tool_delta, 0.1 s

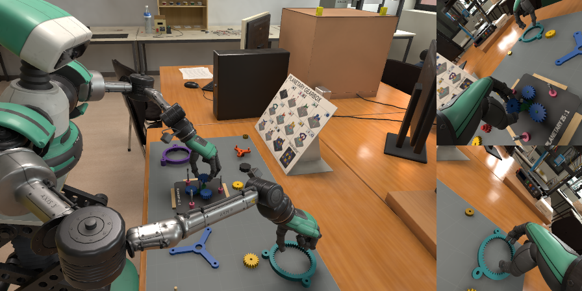R 198 577 534, 0 100 0, 97 0 24, 45, tips 15 17 125, 24 77 126, 6 77 125, -10 40 66, -22 39 60. L -36 569 816, 0 100 -1, -97 0 24, 28, tips 15 -22 125, 24 -65 126, 6 -65 125, -10 -42 57, -22 -41 51. Base. Camera 1377, 1 49 87, 100 -2 0

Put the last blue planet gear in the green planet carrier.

R500500500500500500501t500499500i500501500m500501500r500500499l500500499 L501499508500500500485t501488497i499507498m501504498r500500500l500500500 B500500500
